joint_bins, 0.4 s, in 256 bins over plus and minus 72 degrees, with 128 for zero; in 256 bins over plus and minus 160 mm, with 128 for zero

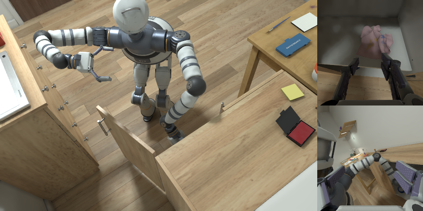R joints 155 61 78 116 7 -43 133, 348 -31 1047, -11 99 -7, 90 7 -42, 120. L joints 126 27 35 97 47 70 144, 518 325 547, 45 56 -70, 77 -64 -2, 60. Torso joints 299. Camera 1015 395 1866, -50 -19 -84, -20 97 -10

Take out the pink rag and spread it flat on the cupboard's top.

128 128 128 128 128 128 128 255 111 118 135 77 142 108 107 127 128
